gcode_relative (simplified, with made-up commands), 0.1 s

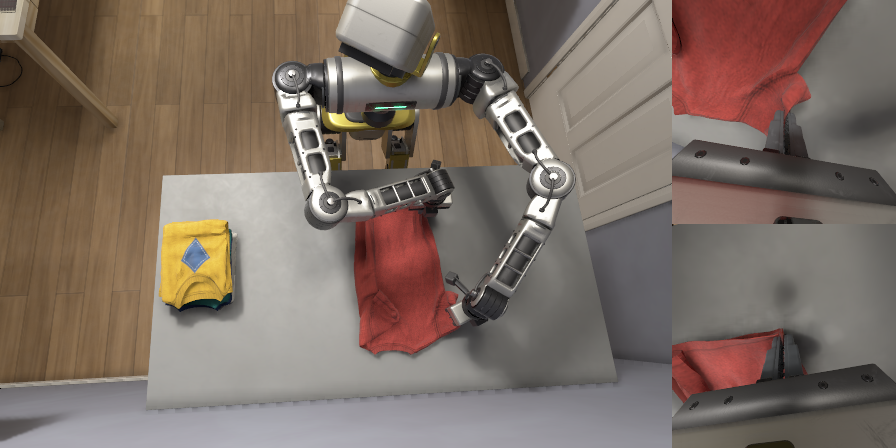R 284 126 833, 0 8 -100, 3 100 8, 4. L 578 178 855, 4 2 -100, -37 93 0, 4. Base. Camera 594 -195 1902, -26 6 -96, 8 100 4

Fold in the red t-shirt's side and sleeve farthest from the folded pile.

T1 G91 G1 X-0.1 Y-1.3 Z2.9 A1.0 B0.2 C0.2 S1.7
T2 G91 G1 X0.1 Y-3.4 Z5.5 A0.9 B-0.5 C-1.5 S2.4
